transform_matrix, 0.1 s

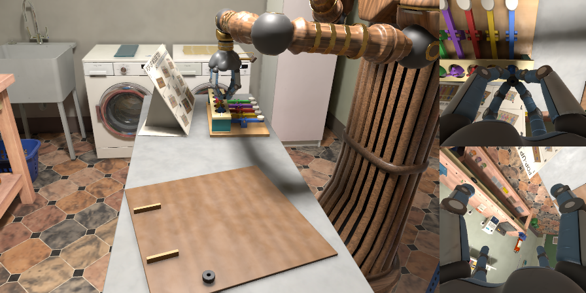R 774 -205 614, 57 3 -82, -1 100 3, 195, tips 0 -110 179, 109 0 179, 0 109 179, -109 0 179. L 540 -188 158, 0 1 -100, -59 81 1, 22, tips 0 21 177, 21 0 177, 0 -21 177, -20 0 177. Base. Camera 897 1077 611, -23 -85 -46, -97 25 3
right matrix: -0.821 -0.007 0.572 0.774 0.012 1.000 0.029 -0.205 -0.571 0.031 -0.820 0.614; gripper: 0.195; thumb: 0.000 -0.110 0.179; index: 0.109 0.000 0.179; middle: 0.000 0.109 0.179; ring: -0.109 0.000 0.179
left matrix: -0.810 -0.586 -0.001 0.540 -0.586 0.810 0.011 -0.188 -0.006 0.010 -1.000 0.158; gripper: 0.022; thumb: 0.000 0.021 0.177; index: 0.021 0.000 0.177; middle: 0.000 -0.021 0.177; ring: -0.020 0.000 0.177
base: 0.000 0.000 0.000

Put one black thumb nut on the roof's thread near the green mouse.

right matrix: -0.821 -0.008 0.572 0.774 0.011 0.999 0.030 -0.206 -0.571 0.031 -0.820 0.614
left matrix: -0.813 -0.582 0.000 0.532 -0.582 0.813 -0.001 -0.253 0.001 -0.001 -1.000 0.163; gripper: 0.008; thumb: 0.000 0.013 0.173; index: 0.006 -0.002 0.169; middle: 0.000 -0.007 0.170; ring: -0.006 0.000 0.170
